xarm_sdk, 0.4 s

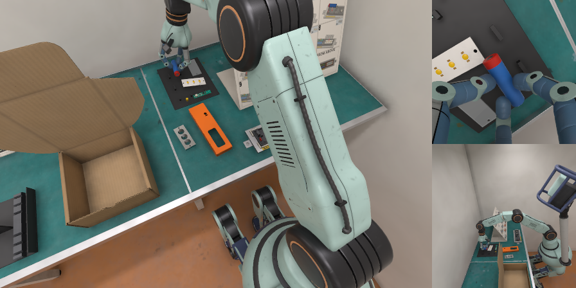R 630 75 61, 2 18 -98, 92 38 9, 21, tips 0 -19 146, 17 10 146, -16 8 146. Base. Head -25 63. Camera 64 184 547, 41 -19 -89, -42 -91 0
arm.set_servo_cartesian([630.4, 74.7, 61.4, 174.7, -9.3, 113.4])
arm.set_gripper_position(128)
arm.move_thumb(0.0, -18.7, 145.8)
arm.move_index(16.9, 9.6, 146.4)
arm.move_middle(-16.0, 8.3, 145.6)
base.move(0.0, 0.0, 0.0)
head.move(-24.8, 63.0)

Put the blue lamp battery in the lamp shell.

arm.set_servo_cartesian([538.9, 60.5, 69.0, 179.0, -2.7, 84.4])
arm.set_gripper_position(31)
arm.move_thumb(0.0, -15.2, 144.4)
arm.move_index(9.9, 5.6, 143.4)
arm.move_middle(-10.9, 6.3, 142.5)
base.move(0.1, 0.0, 0.0)
